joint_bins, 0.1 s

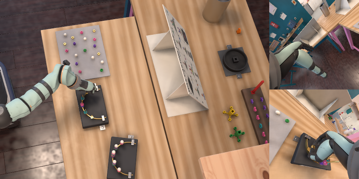R joints 62 95 -49 104 85 -76 85, 559 -449 53, 0 0 -100, 89 -46 0, 4, tips 14 27 90, 15 50 92, 5 37 59. L joints 108 75 -45 104 131 -128 98, 513 225 314, 0 0 -100, -100 0 0, 81, tips 13 10 103, 18 -89 104, 3 -90 105. Torso joints 161. Base. Camera 340 -1145 1874, 21 32 -92, 93 -34 9

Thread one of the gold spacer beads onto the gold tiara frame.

126 127 127 128 124 130 129 7 128 128 128 128 128 128 128 128 128 128 128 128 128 128 128 128 255 128 128 128 128 128 128 128 128 128 128 128 128 128
